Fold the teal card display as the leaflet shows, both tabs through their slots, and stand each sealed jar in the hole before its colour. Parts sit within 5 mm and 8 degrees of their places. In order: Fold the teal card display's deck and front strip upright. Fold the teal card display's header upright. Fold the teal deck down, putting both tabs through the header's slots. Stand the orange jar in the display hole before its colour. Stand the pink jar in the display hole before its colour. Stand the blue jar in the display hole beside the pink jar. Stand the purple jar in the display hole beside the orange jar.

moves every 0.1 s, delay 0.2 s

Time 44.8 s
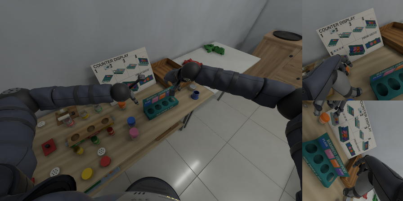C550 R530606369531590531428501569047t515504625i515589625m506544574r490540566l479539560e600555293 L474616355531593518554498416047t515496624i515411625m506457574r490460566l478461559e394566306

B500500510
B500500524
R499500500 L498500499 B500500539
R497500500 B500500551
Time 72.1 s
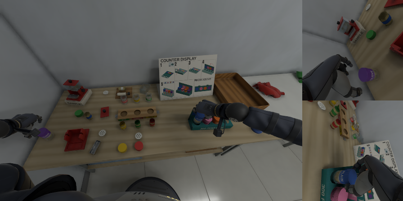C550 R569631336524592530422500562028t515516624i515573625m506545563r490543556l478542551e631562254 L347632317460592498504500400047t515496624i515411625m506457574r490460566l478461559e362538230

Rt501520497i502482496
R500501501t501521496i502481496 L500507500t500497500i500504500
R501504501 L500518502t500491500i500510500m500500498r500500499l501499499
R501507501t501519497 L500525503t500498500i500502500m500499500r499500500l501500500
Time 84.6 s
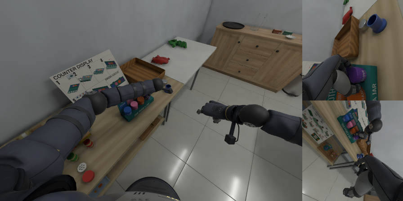C550 R570620325524592530421500562047t515504625i515589626m506544574r490540566l479539559e635556243 L491641387460591501498500400034t515487624i515420625m506456570r490459562l478459555e443581318

L525458480499503500500t500505500i500495500
L528460480499508501500r500501502l501500501
L529461482500513503500l501500501
L529463482500516503500i500499500e508480506
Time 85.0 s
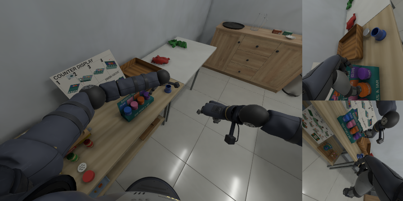C550 R570620325524592530422500562047t515504625i515589626m506544574r490540566l479539559e635556244 L498624381460592502496500400042t515492624i515414625m506456574r490458564l478460558e444575320

L520475487500512502500l500501501
L508490495500505501500
hold
hold
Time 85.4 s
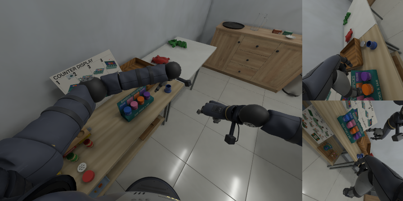C550 R570620325524592530422500562047t515504625i515589626m506544574r490540566l479539559e634556244 L509609374458590510477500403047t515496624i515411625m506456574r490459566l479460559e446568322

hold
hold
hold
hold
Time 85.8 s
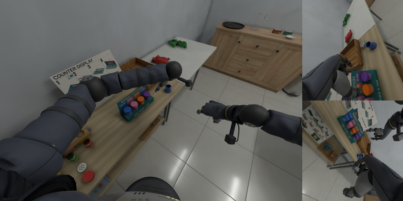C550 R570620325524592530421500562047t515504625i515589626m506544574r490540566l479539559e635556243 L510608374458590510476500403047t515496624i515411625m506456574r490460566l478461559e447567322

L500500500
hold
hold
hold
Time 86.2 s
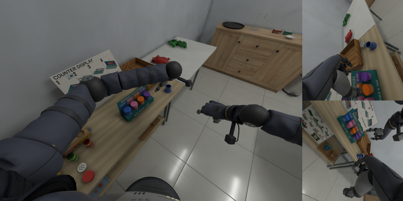C550 R570620325524592530422500562047t515504625i515589626m506544574r490540566l479539559e635556243 L510609374458590510476500403047t515496624i515411625m506456574r490460566l478461559e447567322

hold
hold
hold
hold
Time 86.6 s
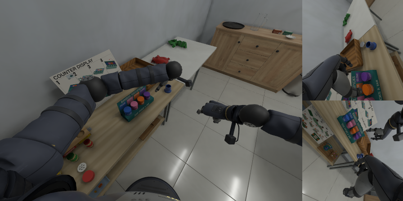C550 R570620325524592530422500562047t515504625i515589626m506544574r490540566l479539559e635556244 L510608374458590510477500403047t515496624i515411625m506456574r490460566l478461559e447567322

done
